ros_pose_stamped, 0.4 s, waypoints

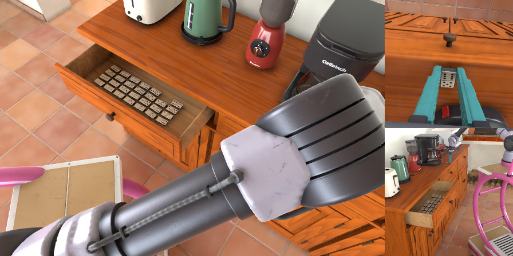R 877 172 190, 12 12 -99, -70 71 0, 24. Camera 442 -150 912, 12 52 -84, 98 -18 3
pose: {position: {x: 0.8775, y: 0.1715, z: 0.1895}, orientation: {x: -0.380, y: 0.921, z: 0.033, w: 0.077}}
gripper: {position: 0.0240}

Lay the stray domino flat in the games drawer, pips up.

pose: {position: {x: 0.8756, y: 0.1711, z: 0.1775}, orientation: {x: -0.381, y: 0.924, z: 0.006, w: 0.018}}
gripper: {position: 0.0226}
